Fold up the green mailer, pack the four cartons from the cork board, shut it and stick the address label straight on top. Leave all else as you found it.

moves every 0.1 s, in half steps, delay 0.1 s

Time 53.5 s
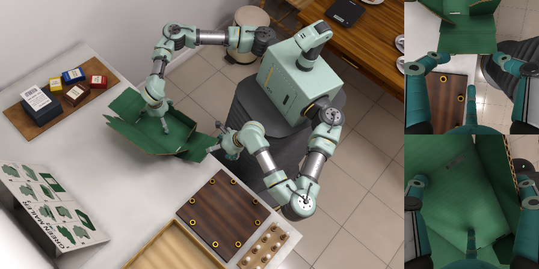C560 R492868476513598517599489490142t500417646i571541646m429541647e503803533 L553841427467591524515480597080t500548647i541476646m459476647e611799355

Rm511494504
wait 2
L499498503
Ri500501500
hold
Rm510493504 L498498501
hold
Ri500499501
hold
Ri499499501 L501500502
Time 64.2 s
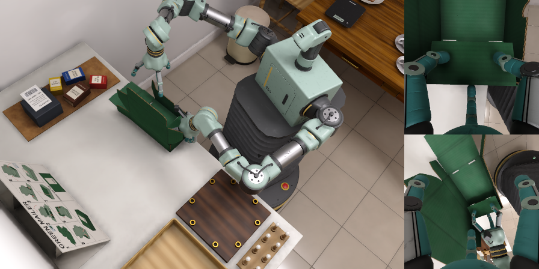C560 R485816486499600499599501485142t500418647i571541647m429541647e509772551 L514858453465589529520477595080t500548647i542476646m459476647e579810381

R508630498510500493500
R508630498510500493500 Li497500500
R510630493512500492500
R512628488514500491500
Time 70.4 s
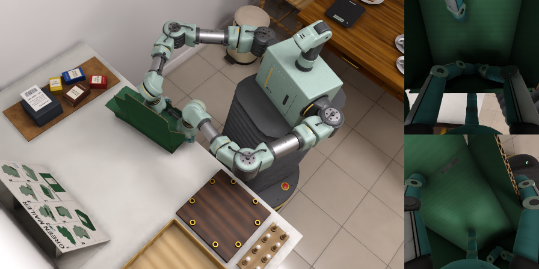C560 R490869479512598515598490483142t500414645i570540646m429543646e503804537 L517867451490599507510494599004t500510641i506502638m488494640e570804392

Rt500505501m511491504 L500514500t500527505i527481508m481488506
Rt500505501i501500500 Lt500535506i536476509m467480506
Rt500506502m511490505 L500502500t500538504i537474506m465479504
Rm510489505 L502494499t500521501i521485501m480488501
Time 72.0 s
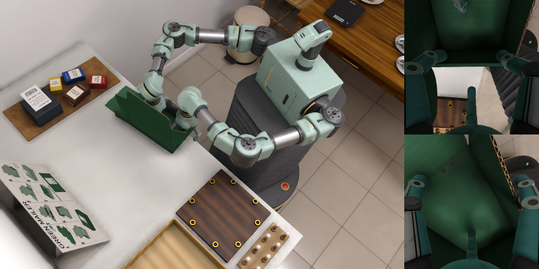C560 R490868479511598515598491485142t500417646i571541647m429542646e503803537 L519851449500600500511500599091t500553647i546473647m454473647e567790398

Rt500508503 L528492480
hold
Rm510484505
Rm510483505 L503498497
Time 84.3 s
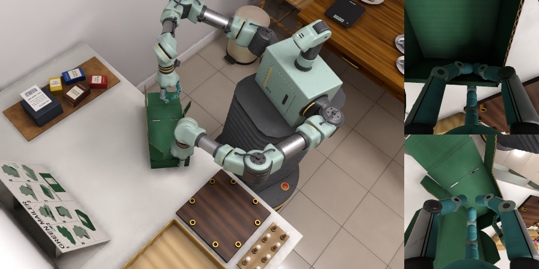C560 R501835479510598480554478419015t500484647i513507647m487507646e509783559 L515861421495600499580504560005t500509644i507498643m487493646e576790384

R509492500496510500500t500505498i494496497m506497497 Lm518517486
Rt500515494i486491491m514492491 L502500499t500492496i491503494m518510490
Rt500499500i501500500m499501500 Lt500491495i490504493m519510489
Rt500496503i506504504m494504504 Li489504493m519511488
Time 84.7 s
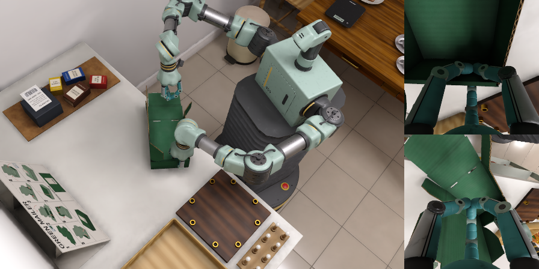C560 R502834479509597477549476416000t500491644i506502643m494502643e509783561 L515862420495600499581505559005t500510644i506499642m487492646e576790383

hold
Ri503503502 Lm519512488
hold
L504496500t500490495
hold
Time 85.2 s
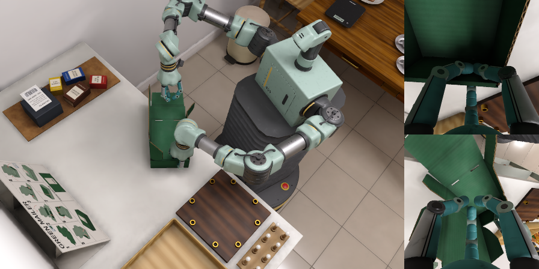C560 R502834479509597477549476416011t500486647i512507647m488507647e510783562 L515862420495600499580505559005t500510644i507499642m487492646e576790384

hold
L504498500
hold
Lt500491495i490502494m517512489
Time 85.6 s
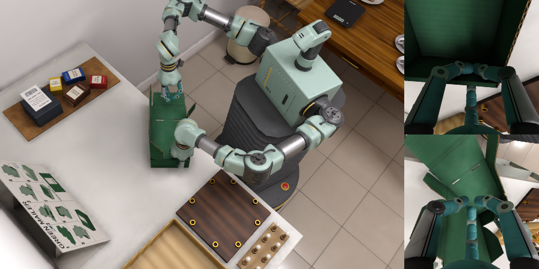C560 R502834479509597477549476416011t500486647i512507647m488507647e510783562 L515862420495600499580505559005t500509644i507499642m487492646e576790383

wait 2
L504494498t500492495i490501494
L504492500
L509492500501492502500
L513492500501482502500t500491495i488502493m518513488
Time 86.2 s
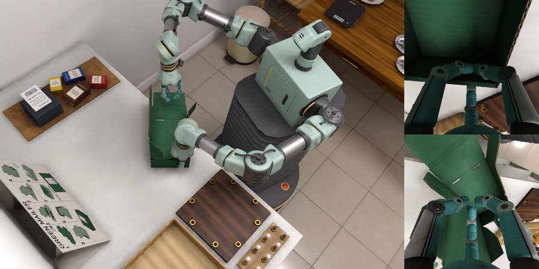C560 R502834479509597477549476416011t500486647i512507647m488507647e510783562 L515862420495600499580505559005t500509643i507499642m487492646e576790383

L518496501501476502500t500490495i487503493m519514487
L520498500500474500500t500489494i487503492
L515500500500480500500
L511502499t500490495
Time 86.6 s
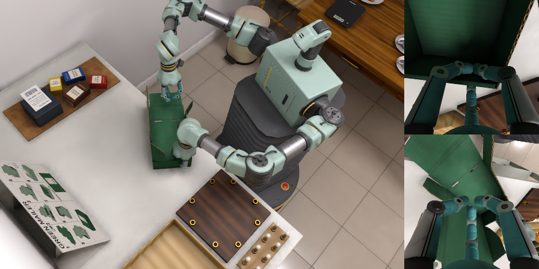C560 R502834479509597477549476416011t500486647i512507647m488507647e510783562 L517861420495600498573505568005t500509643i507499642m487492646e578790382

L506502499502494499500
Li487502493m518514487
hold
Lt500491495i488501494m517514488
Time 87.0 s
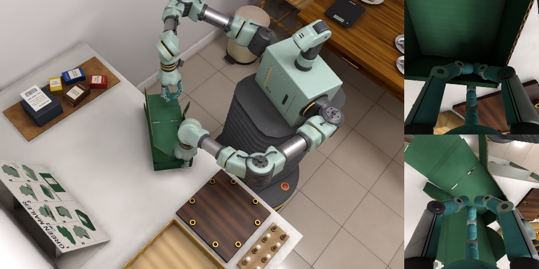C560 R502834479509597477549476416011t500486647i512507647m488507647e510783562 L518862420495600499570504571005t500509644i507499642m487492646e578790381

hold
Lt500492495i489500494m516513489
Lt500494497i492501496m513511492
R500498509498504501500 Lt500498499i497500499m505504498
R496498520494506501500 Lt500501500i501500500m499500500
R491498528489508501500 Lt500502500i502499500m498499500
R487498534487510501500 Lt500503500i503498500m498499500
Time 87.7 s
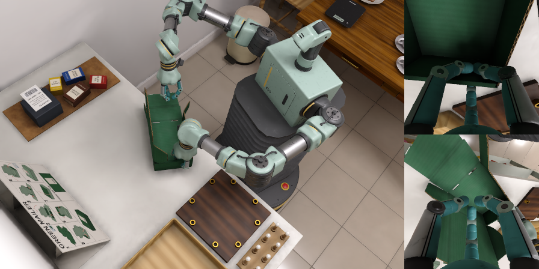C560 R501834481508597475547474416011t500486647i512507647m488507647e510783563 L518862420495600499570504571008t500511644i508499642m486491647e578790381

R485498535487510501500 L494500501500502500500t500504500i503497500m497498499
R483502534488510499500 L485500500499506498500t500513501i512491502m490495499
R481504531489510496500 L476500500498508496500t500522502i520486504m483491500
R478506528491510495500 L473500499499508494500t500527502i525483504m478488501
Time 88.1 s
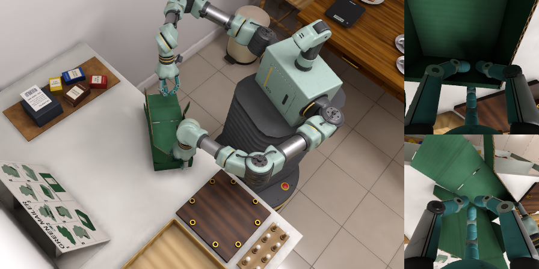C560 R499835486507595468543469415011t500486647i512507647m488507647e513786571 L516862420496600499571504570025t500520645i516493643m479487646e577791382

R472508526490510493500 L471498498499508494500t500528501i526483502m477487501
R470510525492510493500 L471498500500510496500t500524500i523486500m480489500
R469512523491512491500 L476500500498508496500t500515500i515491500
R468514521491512491500 L481500502498506496500
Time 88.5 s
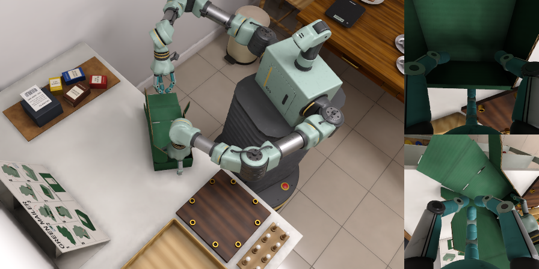C560 R494836490509593463537463415011t500486647i512507647m488507647e515789576 L512862420499600499575502567090t500554647i545474647m454473647e574791387

R466514522491512491500 L488502503
R466514522492510493500 L494504505497502499500
R466514522494510492500 L498506505
R466514522493510490500 L501506506
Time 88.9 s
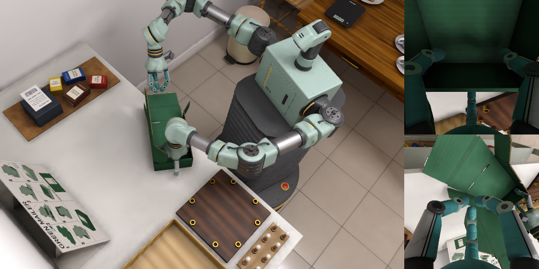C560 R489839493511590459529457414011t500486647i512507647m488507647e516792578 L509863421501600497576501565099t500558647i550472647m450471646e571791391

R466514522493510490500 L502506508498500501500
R466516522491510491500 L502506508
R467516520492510493500 L502506508497500499500
R468518517493510494500 L501504506
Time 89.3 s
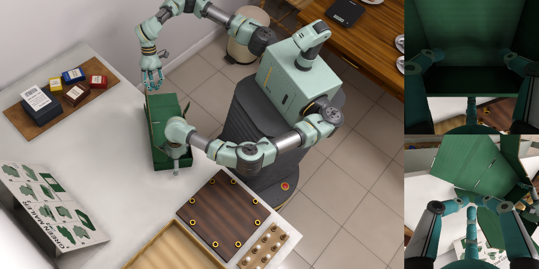C560 R483842496514588454522452415011t500486647i512507647m488507647e517794580 L509865422501600496576502565099t500558647i550472647m450471646e571792392

R469518514495508494500 L501504506497500499500
R470520512495508494500 L501504506
R471522509494506496500 L502506508498500501500
R471522504495506498500 L502506508498500501500
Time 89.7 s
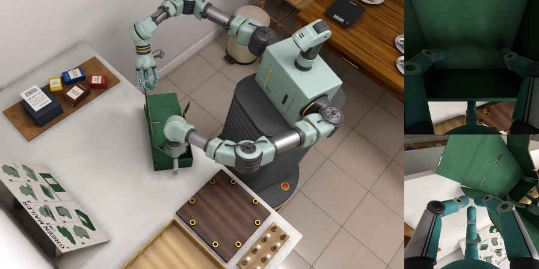C560 R478845499515586451517449416011t500486647i512507647m488507647e517796580 L509866423501600495576502565099t500558647i550472647m450471646e570792394

R472524502496504500500 L502506508
R473526499496504500500 L501504506497500499500
R474528496 L503506505497500499500
R476530496 L503508505
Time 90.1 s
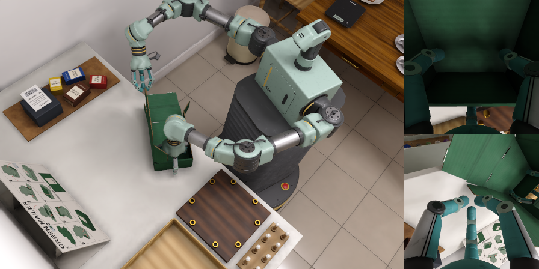C560 R473849499514584448514447417011t500486647i512507647m488507647e516799578 L508867424501600494576503565099t500558647i550472647m450471646e569793395

R475530494496502502500 L503514505498500501500
R477532493 L503520505498500501500
R476532491e486510474 L502524504e492528510
R477530493497500503500e486510474 L502526504498500501500
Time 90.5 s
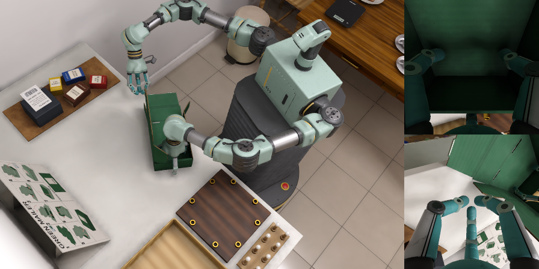C560 R469854498514584447514445417011t500486647i512507647m488507647e514801576 L508869425501600493576504565099t500558647i549472646m450471646e568794396

R482522495e487508477 L505526502i502499500
Re494510487
hold
Li503499501
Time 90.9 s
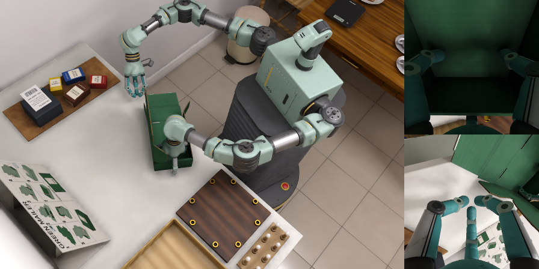C560 R466858497513583446515444418011t500486647i512507647m488507647e513802573 L508870426500600494576504565099t500557646i549471646m450471646e568796396

Lt500501501
L504524500495500498500i504499502
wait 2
Li505499501
hold
R499498498
